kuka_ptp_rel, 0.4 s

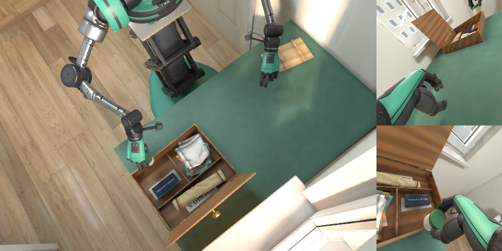R joints 22 59 -21 100 29 -77 61, 513 -435 945, 1 0 -100, 77 -63 1, 39, tips 15 18 124, 24 73 125, 6 71 125, -10 43 56, -22 41 51. L joints 28 52 -37 97 76 -39 -27, 526 196 904, 19 -17 -97, -69 68 -25, 30, tips 15 -24 125, 24 -69 125, 6 -69 125, -10 -40 66, -21 -39 60. Torso joints 336. Base. Camera 960 -348 2203, -34 11 -93, 58 81 -12

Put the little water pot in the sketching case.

R: PTP_REL {A1 6.70, A2 -6.30, A3 -3.50, A4 -10.12, A5 -3.09, A6 2.61, A7 -3.99}
R: GRIP(24.1)
L: PTP_REL {A1 -0.02, A2 0.03, A3 0.01, A4 0.06, A5 -0.03, A6 0.01, A7 0.04}
L: GRIP(30.1)
